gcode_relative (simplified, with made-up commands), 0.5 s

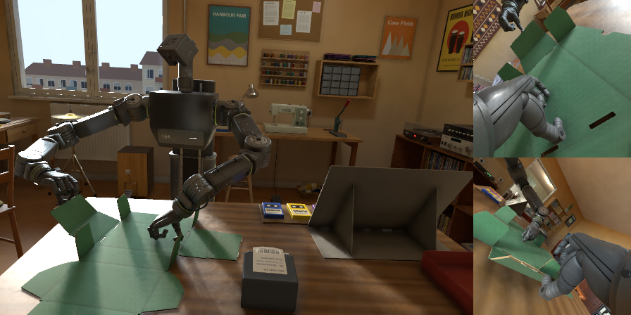R 562 -225 95, 23 55 -80, 25 76 59, 29, tips 13 11 90, 13 69 92, 5 37 62, -9 33 55, -18 33 50. L 580 74 1, 0 0 -100, -3 100 0, 30, tips 13 -10 91, 13 -68 91, 5 -37 62, -8 -34 55, -18 -33 50. Base. Camera 1424 345 494, -96 -8 -25, -10 99 6

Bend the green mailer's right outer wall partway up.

T1 G91 G1 X0.6 Y59.0 Z27.8 A-7.3 B0.2 C0.0 S30.2
T1 M100 (thumb) -0.5 -1.0 0.3
T2 G91 G1 X0.0 Y0.0 Z0.0 A0.0 B0.0 C0.0 S32.3
